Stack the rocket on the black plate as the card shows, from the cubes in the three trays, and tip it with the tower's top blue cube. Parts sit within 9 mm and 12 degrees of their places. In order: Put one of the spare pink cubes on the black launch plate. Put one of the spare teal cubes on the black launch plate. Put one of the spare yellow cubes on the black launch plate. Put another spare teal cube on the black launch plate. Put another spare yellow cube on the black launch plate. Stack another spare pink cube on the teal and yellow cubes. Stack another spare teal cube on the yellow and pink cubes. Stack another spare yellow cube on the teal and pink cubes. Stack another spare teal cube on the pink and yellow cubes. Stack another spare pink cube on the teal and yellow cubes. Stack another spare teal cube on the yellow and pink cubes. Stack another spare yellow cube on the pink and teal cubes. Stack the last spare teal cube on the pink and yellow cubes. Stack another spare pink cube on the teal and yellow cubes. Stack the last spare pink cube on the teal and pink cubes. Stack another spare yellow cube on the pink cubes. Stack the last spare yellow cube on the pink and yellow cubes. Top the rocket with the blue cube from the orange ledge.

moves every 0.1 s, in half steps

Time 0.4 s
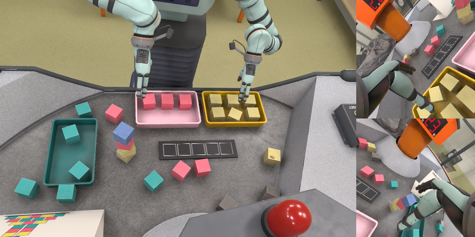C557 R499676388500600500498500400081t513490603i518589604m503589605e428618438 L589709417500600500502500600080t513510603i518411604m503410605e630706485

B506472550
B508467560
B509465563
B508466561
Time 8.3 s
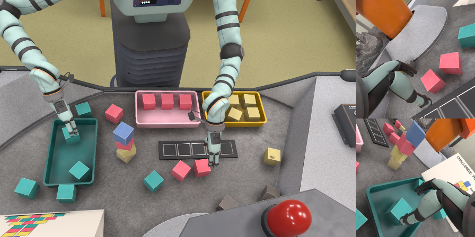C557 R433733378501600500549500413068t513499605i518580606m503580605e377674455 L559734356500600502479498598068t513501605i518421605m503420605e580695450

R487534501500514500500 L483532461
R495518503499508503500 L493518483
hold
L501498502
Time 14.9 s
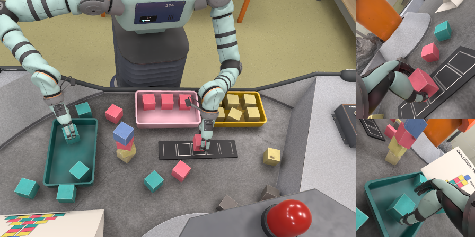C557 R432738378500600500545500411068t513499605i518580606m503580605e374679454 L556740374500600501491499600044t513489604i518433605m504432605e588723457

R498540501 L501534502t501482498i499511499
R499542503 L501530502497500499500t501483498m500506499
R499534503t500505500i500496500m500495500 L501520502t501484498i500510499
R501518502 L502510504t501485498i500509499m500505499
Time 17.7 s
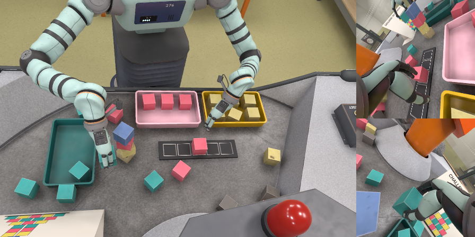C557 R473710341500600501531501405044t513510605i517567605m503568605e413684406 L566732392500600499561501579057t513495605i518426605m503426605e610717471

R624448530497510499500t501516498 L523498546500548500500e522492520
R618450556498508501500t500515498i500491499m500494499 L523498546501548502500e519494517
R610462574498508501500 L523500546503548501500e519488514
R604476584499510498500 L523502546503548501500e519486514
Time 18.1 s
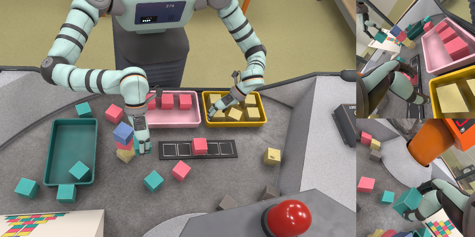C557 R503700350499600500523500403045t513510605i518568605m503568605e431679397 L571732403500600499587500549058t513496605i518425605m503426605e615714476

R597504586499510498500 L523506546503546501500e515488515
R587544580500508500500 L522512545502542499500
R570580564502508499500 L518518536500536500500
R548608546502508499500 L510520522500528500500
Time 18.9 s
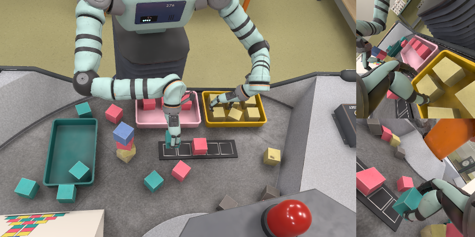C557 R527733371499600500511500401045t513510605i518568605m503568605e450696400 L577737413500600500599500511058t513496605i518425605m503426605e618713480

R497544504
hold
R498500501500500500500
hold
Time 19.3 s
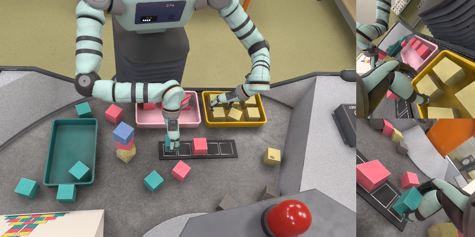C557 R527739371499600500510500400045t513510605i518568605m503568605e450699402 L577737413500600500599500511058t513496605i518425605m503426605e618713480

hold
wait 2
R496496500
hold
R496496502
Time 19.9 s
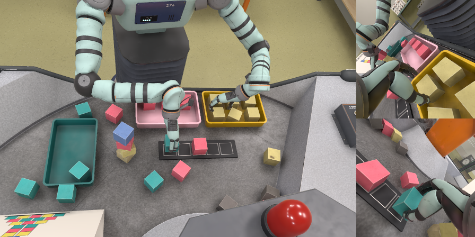C557 R527739371500600500510500400045t513510605i518568605m503568605e450699402 L577737413500600500599500511058t513496605i518425605m503426605e618713480

hold
hold
R498516501501500502500 L498512501
R498534501500500504500 L498528501
R498534501 L498534501
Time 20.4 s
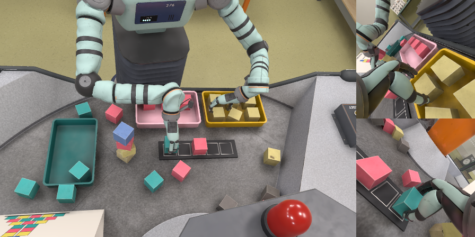C557 R527743371498600501510501400045t513510605i518568605m503568605e451700403 L577741413500600500599500512058t513496605i518425605m503426605e617715481

R498524501 L498532501t500498500i500502500m500502500
R498512501 L498522501t500495500i500503500
R498504501t501511499i500493500m500495499 L496508502t501485500i500509500m500505500
Rt500504500i500498500m500498500 L498500501t500497500i500503500
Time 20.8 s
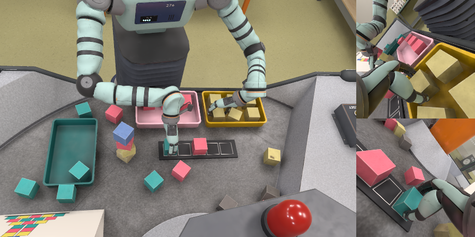C557 R527747371497600500510500400045t513510605i518568605m503568605e451702403 L577746413500600500599500511053t513493605i517428605m503427605e615717482

R499500503t500499500i500501500m500501500 L498498501m500505500
Rt500499500i500501500m500502500 Lt500494499i500505500m500502500
Rt500498500i500502500m500502500 Lt502474495i500516498m500506499
Rt500498500i500502500m500502500 Lt503460487i500525494m500511497
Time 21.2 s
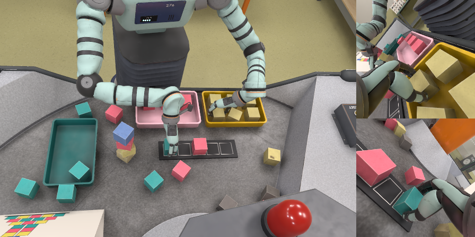C557 R527748371497600500510501400049t513508605i518569605m503570605e451702404 L577746413500600500599500511046t513490605i518431606m503431605e615717482

Rt500495500i500505500m500505500 Lt503461486i499526494m500513497
Rt500494500i500506500m500507500 Lt503464488i499525494
Ri500505500m500505500 Lt503471492i499521496m500511498
Lt502477495i500516498m501509499
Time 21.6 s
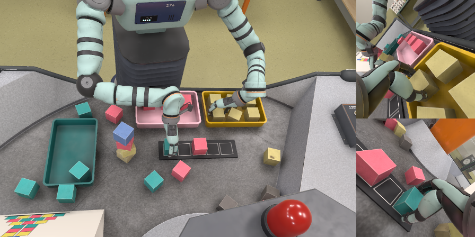C557 R527748371497600500510501400061t513503605i518576606m503576605e451702404 L577746413500600500599500512043t513487605i518432605m503431605e615717482

R498494501 L498496501500498500500t501483497i500512498m501506499
R498480501500496500500 L498484501500496500500t501488498i500509499m500505499
R497460499499494503500t500497500i500503500m500503500 L498470501500492500500t501491499i499507500m500504500e504496495
R495432496500486504500 L498458501500478500500t501493500i499505500m500503500e508494502
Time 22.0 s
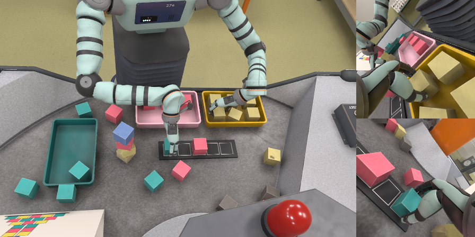C557 R527745371497600500512501401062t513502605i518577606m503577605e450700403 L577744413500600500599500514045t513489605i518431605m503431605e616717482

R489412488499478507500 L498448501500464500500t501491499i500506499e514488508
R477398467498470508500 L495438498500452500500t501484498i500510499m500505499e515484510
R461398442497462511500 L494434497500446500500t501477496i500514498m500507499e516484507
R445424416495458512500 L492436493500442500500t501475495i499515498m500508498e514482501
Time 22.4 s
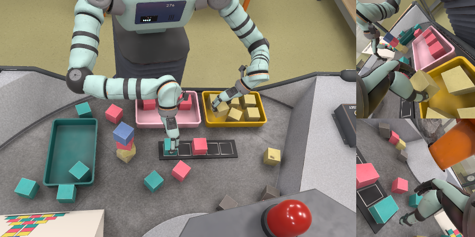C557 R522723363490599497534500406068t513499605i518579606m503579605e444688398 L576731412500600500588500547045t513489605i518432605m503431605e620713485

R435454399495456512500 L487442489500442500500t501477495
R427480392492452511500 L481446483500442500500t502478496
R419498394491450512500 L476452477501442502500t502479496i500514498m500507499
R406506404488450511500 L469468469499442503500t501480496i500513498e491490455
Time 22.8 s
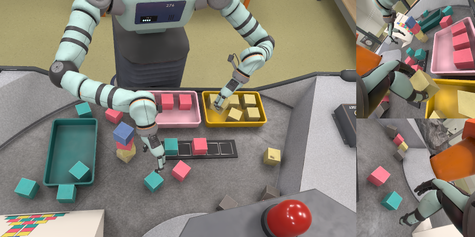C557 R507718340484598488565501424068t513499605i518579606m503579605e433683398 L573720408500600501559499581044t513488605i517432605m503431605e623707481

R393508418487450509500 L464484463498440501500t501481496m500506499e477500446
R380510436486450508500 L460498460500440500500t501482497i500512499e469504439
R374508453486450508500 L458508457500442500500t501483497i500511499e460508435
R366508473486452508500 L452516451498442501500m501505499e447512429
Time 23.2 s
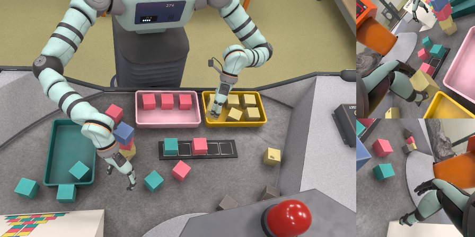C557 R481720324485595472589500454068t513499605i518579606m503579605e420683402 L564719399500600501518499598044t513488605i518431605m503431605e617708468

R363510487487454505500 L448518444497446499500t500484497e433514425
R363516496486454503500 L440522437499466498500
R368526500486456503500 L434524429500486500500t500483497m500506499
R387544503489462504500 L436526430t501481497i500512499
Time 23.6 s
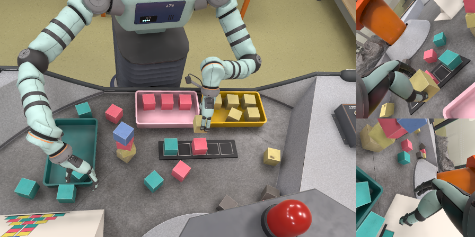C557 R452724322495591459599499486068t513499605i518579606m503579605e407686409 L552724385500600500490500600045t513489604i518431605m504431605e602710453

R415558503490468503500 L443524438t501480497i500513499m500507499
R449558503492476502500 L456518453
R477548504496486500500 L471512468i499513498
R493526504498492501500 L485506485t502481497
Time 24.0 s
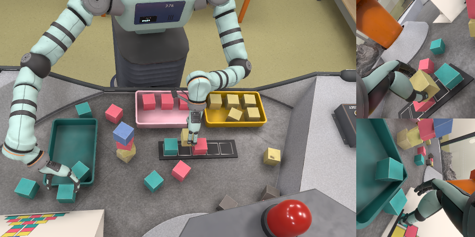C557 R439736322502589454600499504068t513499605i518579606m503579605e408692411 L542728374500600500490500599044t513488605i518432606m504431605e591709445

R502506504499498503500
R502496504
hold
Lt501482497i500511499m500506499
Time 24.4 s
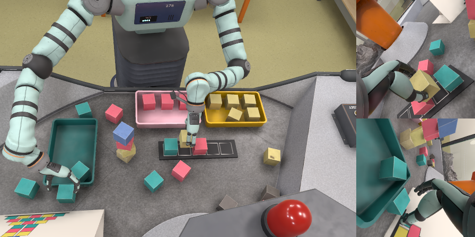C557 R438738322502589454600500505068t513499605i518579606m503579605e409692411 L541729373500600500490500600044t513489605i518432605m504431605e591709445

hold
R505496504
L504496503
R503494505
hold
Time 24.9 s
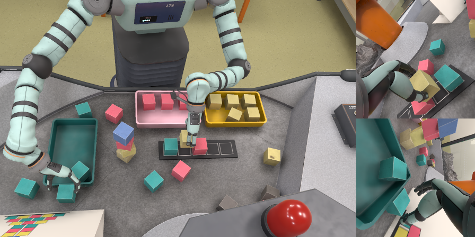C557 R439738322502589454600500505068t513499605i518579606m503579605e409692411 L541729373500600500490500600044t513489605i518432606m504431605e591709445

R502496504
hold
R502502504 L501510502499500498500
R502514504 L501534502498502496500
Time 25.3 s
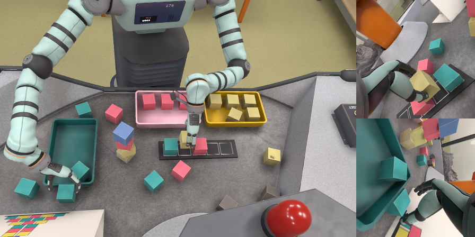C557 R439739322502589454600500505068t513499605i518579606m503579605e409693411 L541730373500600500491500600044t513489605i518432606m504431605e591709445

R502524504 L501550502
R502526504 L501554502
R500526504 L502548504
R499526503 L502536504
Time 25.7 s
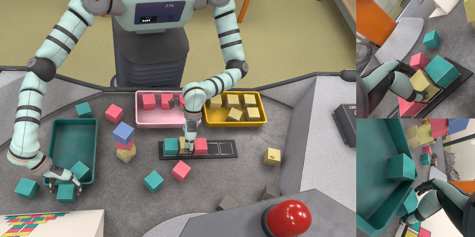C557 R439745322502589454600500505068t513499605i518579606m503579605e411695411 L541742372501600500491501600044t513489605i518432606m504431605e590713449

R502522504t500504500i500496500m500495500 L501520502
R502512504 L501510502
R502504504t500509500i500491500m500491500 L502502504t500491499i500506499m500503499
Rt500511500i500490500m500495500 Lt500499500i500500501m500500501
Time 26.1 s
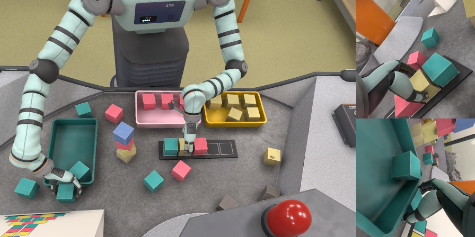C557 R439749322502589454600500505054t513505605i518572606m503572606e413697410 L541745372501600499491501600045t513489605i518431605m504431605e590714449

Ri500496500m500495500 Lt500501500i500499500m500499500
Rt500503500i500496500m500495500 Lt500502500i500499500m500499500
Rt500505499i500495499m500497499 Lt500502500i500498500m500498500
Rt501522496i499484497m501493498 L501498502t500503500i500498500m500497500
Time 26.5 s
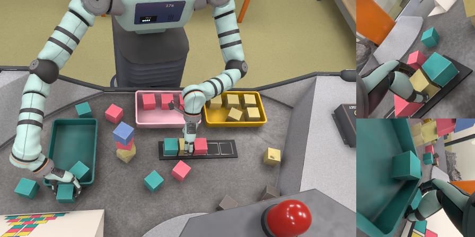C557 R439749322502589454600500505047t513509605i518568605m503569605e413697410 L541746372501600499491501600049t513491605i518429606m503429606e590714450

Rt503538489i499476494m501489497 Lt500508500i500493500m500493500
Rt503538488i499476494m500488497 Lt500507500i500495500m500495500
Rt503535489m500487497
Rt503530492i500479496m500489498
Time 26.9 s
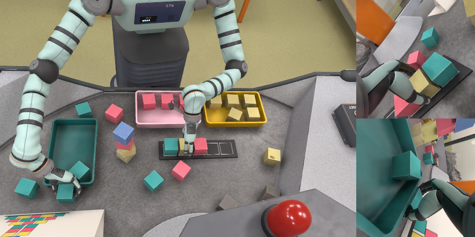C557 R439749322502589454600500505044t513511604i517567605m503568605e413697410 L541746372501600499491501600062t513498605i518423606m503423606e590714450

R500486504t502523496i500483498m500491499 L499490503t499500500
R502468504t501517498i500488499m500494500 L500480504500502500500
R502444504t501512498i500491499m500495499 L504464507500510500500
R502418504t501510499i500493499m500497499 L509450511500520500500
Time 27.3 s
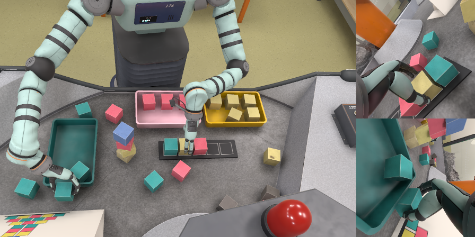C557 R439741322502589454600500505045t513510604i518567605m503568605e410695411 L542740373501600499497501600062t513498605i518423606m503423606e591713449

R516398509t501507499i500494499 L514442526500532500500e546472504
R542386518t500509499 L525444546500540500500t501490500i500505500m500503499
R572394531t501514499i500491499m500496500e479458500 L535452559501546502500t500499500i500500499m500502500
R598420542t501521497i500487498m500494499 L539466563501548502500t500494500i500503500m500503500
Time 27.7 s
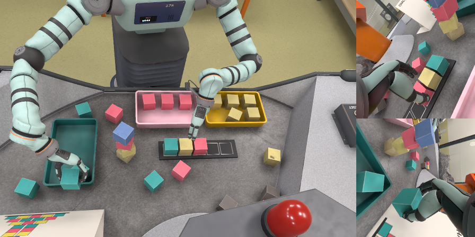C557 R450719326501588453600501505045t513510604i518567605m503568605e404686412 L547730383501600498528501596056t513494605i518425605m503425605e604708453

R617446547t501522496i500486498m500493499 L538480564501548502500t500503500i500499500m500501500
R626466549501498497500 L538490564503548501500
R631480551t501519497i499487498 L537494562503548501500m500499500
R632490553 L537496562503548501500
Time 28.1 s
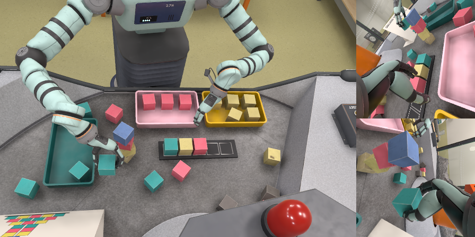C557 R478713337502588453600500505045t513510604i518567605m503568605e406684409 L555728396500600499560501580057t513496605i518425606m503426605e617704465

R632496553500496500500t501517498i499488499m501494499 L537500562503548501500
R632500553t501516498i500489499m501495499 L537502562501548502500
R629506552t501515498i500490499 L537504562500550500500e527492549
R627508553499498498500t501515498m500495499 L538506564502548499500e522492545
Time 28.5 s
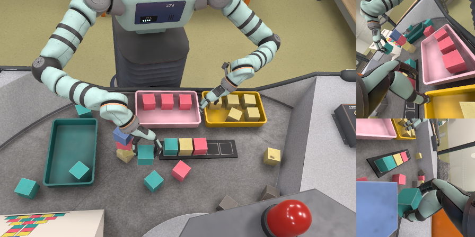C557 R507715347502589454600501507045t513510604i518567605m504568605e419686403 L563729410500600498585501553058t513496605i518425606m503425605e625701477

R627512553t501514498 L538508566503548501500e521488546
R628514550 L538508568503548501500e518486545
R627516551499498498500 L538512568502546499500
R627518551t501516498 L536520565502542499500
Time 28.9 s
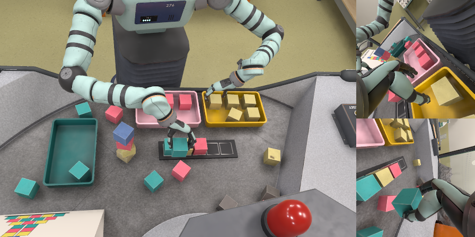C557 R535718358503588453600501508045t513510604i518567605m503568605e440690398 L572732424500600499598501521058t513496605i518425606m503425605e630698488

R627520551 L528524551502534499500
R625524552 L518524533502524499500
R624528550499498498500 L510518518502514499500
R623534549 L502508508
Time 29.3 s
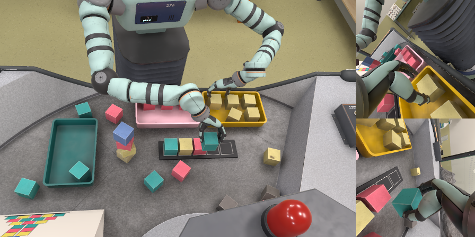C557 R560724368503588453600501508045t513510604i518567605m503568605e465692401 L575737430500600499600500505058t513496605i518425606m503425605e631698494

R612540546
R597546540499498498500
R572550531
R541548521 L498496501
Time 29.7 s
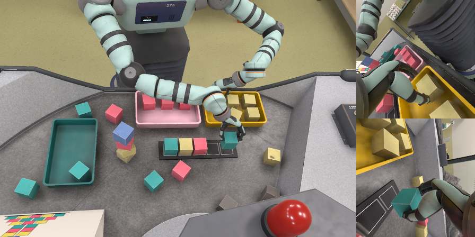C557 R584736377504588453600501510045t513510604i518567605m503568605e487693410 L575737430500600500600500505058t513496605i518425606m503425605e631698494

R517536511
hold
hold
hold
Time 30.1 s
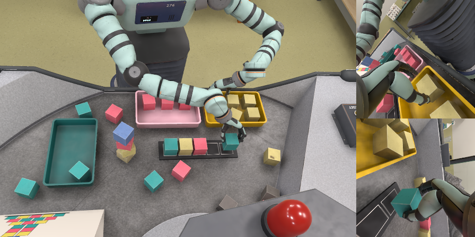C557 R585739377504588453600500510045t513510604i518567605m503568605e490694413 L575737430500600500600500505058t513496605i518425606m503425605e631698494

hold
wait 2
R493498499 L496496500
hold
hold
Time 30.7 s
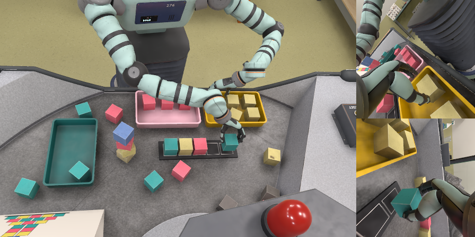C557 R584739377505588453600500510045t513510604i518567605m503568605e489695413 L575737430500600500600500505058t513496605i518425606m503425605e631698494

hold
R498514505503500501500 L497512504
R499530507505502502500 L496530502
R498532505 L498536501
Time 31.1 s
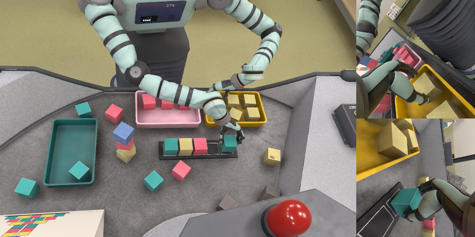C557 R585744378503589455600501509045t513510604i518567605m503568605e490695414 L575741430500600500600500505058t513496605i518425606m503425605e630700494

R497524504502500499500 L498532501t500499500i500501500m500503500
R496512502t502517498i499489498 L496522502t500497500m500502500
R496504502500500500500t502513499i499492499m500496499 L496510502t500486499i500509500m500505499
Rt500504500i500497500m500499500 Lt500498500i500503500m500504500
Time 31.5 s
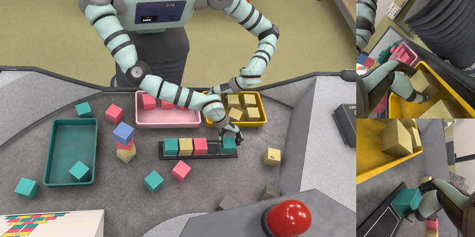C557 R585747378504590456600500509045t513509604i517567605m503567605e491697416 L575746430500600500600500505047t513489605i518429606m503429605e628704495

Rt500499500i501501500m500501500 Lt500497499i500503499m500505500
Rt500499500i501502500m500502500 Lt500493499i500504499m500502500
Rt500499500i500502500m500502500 Lt502474495i499515498m500506499
Rt500498500i500502500m500503500 Lt503461488i499524496m500511498
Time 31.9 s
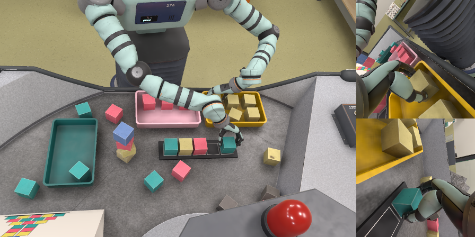C557 R585748378504590456600500509050t513507604i518569605m503570605e491697416 L575746430500600500600500505044t513487604i518431605m503430605e628704495

Rt500495500i500506500m500505500 Lt503462487i499525495m500513497
Rt500494500i500507500m500507500 Lt503465489m500514497
Rt500496500 Lt502471492i500521497m500512498
Lt502477495i500516498m501509499
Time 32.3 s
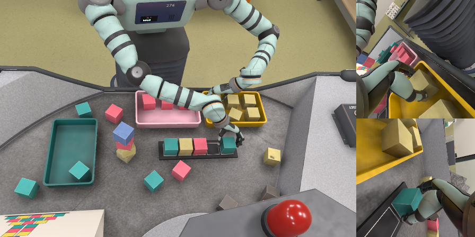C557 R585748378504590456600500509062t512502604i518576605m503576605e491697416 L575746430500600500600500505044t513487605i518431605m503430605e628704495

R496494502 L498494501t501483497i500511499m501507499
R496484502 L498480501502496499500t500488498i500509499m500505499
R496468502 L499462498500488500500t500491498i500506499m500504499
R493450499502504499500 L498444488500474500500t500493499i500505499e511480499
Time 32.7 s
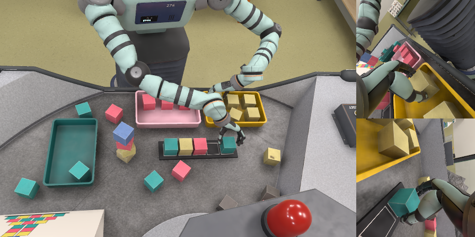C557 R585743377503590456600500508062t512502604i518576605m503577605e491696415 L575741430500600500599500512045t513489604i518431605m503430605e629701495

R485440494503510501500t500497500i500503500m500503500 L494432473500458500500t501490499i500506500e510476492
R461446478505520502500 L493432449500444500500t501484498i500510499m500505499e506478478
R437460460509528500500 L492442431500434500500t502476495i499514498m500508498e502484462
R423482451511532499500 L491458421500430500500t502475495i499516498m500509499e496494452
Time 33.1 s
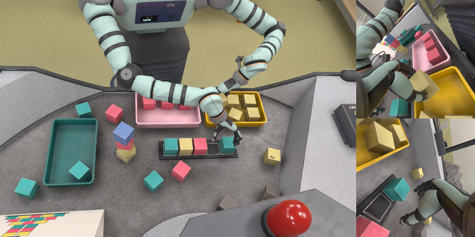C557 R575734371497592461600500492068t512499604i518579605m503580605e484694409 L574728417500600501584499554044t513488604i518431605m503431605e631696490

R418500447511536499500 L489470414498430501500i499515498m500508499e488502445
R416506448511538499500 L491480414498430501500t502477496i500514499e481508440
R417506450510538497500 L491488414497430499500t501479496i500513499m500507499e472512433
R416504448510538497500 L488492413497430499500t501482497i500511499e464516426
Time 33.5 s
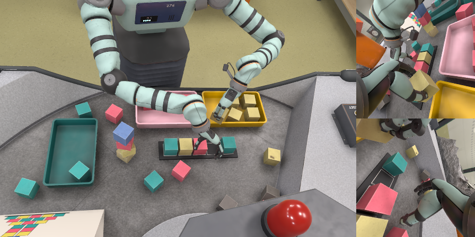C557 R557736360489595470593500464068t512499604i518579605m503580605e472697405 L572725398499600501546499589044t513488605i518431606m503431605e627697477

R416506448510536497500 L489494410497432499500t501484497i500510499m500506499e456516419
R424506453509530495500e457502489 L490502412499436498500t501485498i500509499e448514419
R433504457507526496500 L490508419499442498500t501486498m500505499
R446502468504520498500 L491516439498454496500
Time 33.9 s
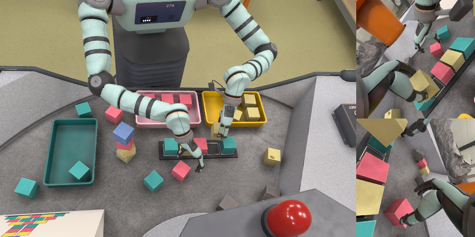C557 R542737351486597479584500446068t512499604i518579605m503580605e461698403 L571725381499600501505499600045t513488605i518431605m503431605e617699461

R462502480502512499500 L494524460498468496500t501483497i499510499m500506499
R479498491 L497516481t501482497i499511499
R493496499500502500500 L498506496497496499500t501481497
Li500512499m501507499
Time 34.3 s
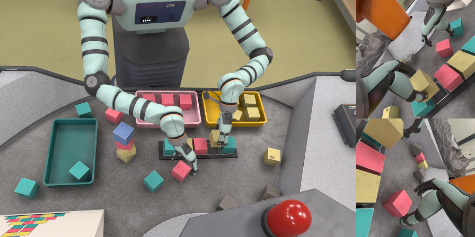C557 R537738348486597480581500441068t512499604i518579605m503580605e458698402 L570729375499600500491500600044t513488605i517431605m503431605e613701457

hold
R498498501
hold
R499504503 L498510501
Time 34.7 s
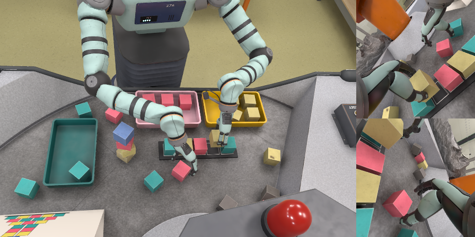C557 R537738348486597480581500441068t512499604i518579605m503580605e458699402 L570730375500600500491500600044t513488605i518431606m504431605e613701457

R499516503 L498532501
R498524501500502500500 L498548501498502501500
R499526503 L499554503
R499528503 L499550503
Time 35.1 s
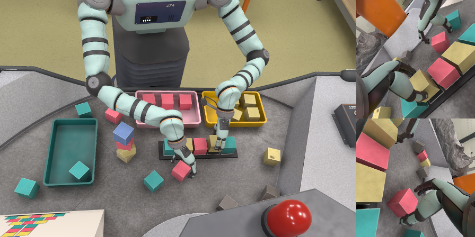C557 R537743347485597481580500440068t512499604i518579605m503580605e459701403 L570739375499600499492501600044t513488605i518431606m504431605e611706459

R499528503 L496536502
R498522501t500505500i500495500m500495500 L499522503
R498512501 L499508503
R499504503t500510500i500491500m500490500 L498502501t500491499i500506500m500503500
